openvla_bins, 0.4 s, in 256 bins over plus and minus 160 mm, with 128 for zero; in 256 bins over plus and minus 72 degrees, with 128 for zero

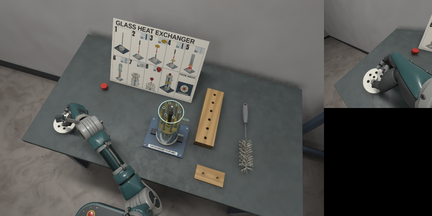R -410 42 910, -74 34 58, -5 -89 46, 21, tips 15 21 124, 15 72 125, 6 43 75, -10 40 66, -22 39 60. Base. Camera 918, 4 -46 -89

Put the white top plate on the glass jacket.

124 132 136 128 128 128 57 128 128 128 128 128 128 128 128 128 128 128 128 128 128 128 128 128 128
